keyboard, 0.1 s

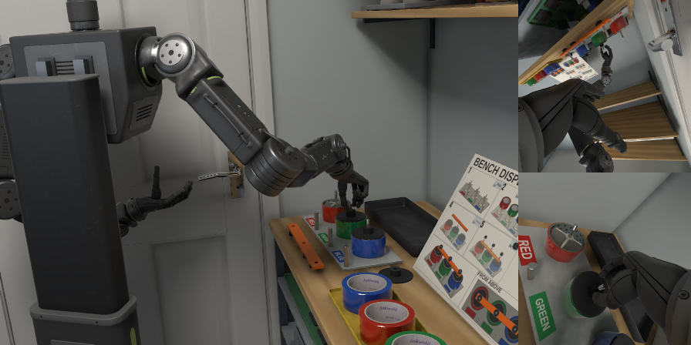R 210 513 1467, 0 100 0, 72 0 69, 28, tips 13 21 104, 20 62 105, 5 61 105, -8 34 55, -18 33 50. L -256 402 1472, 46 -88 16, -88 -41 25, 81, tips 13 10 103, 18 -89 104, 3 -90 105, -11 -90 102, -24 -88 86. Base. Camera 607, -2 27 96, 100 7 0

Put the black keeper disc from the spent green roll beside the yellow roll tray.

R> f1 z2 thumb 0 -5 0 index 0 1 0 middle 0 2 1 ring 0 0 1
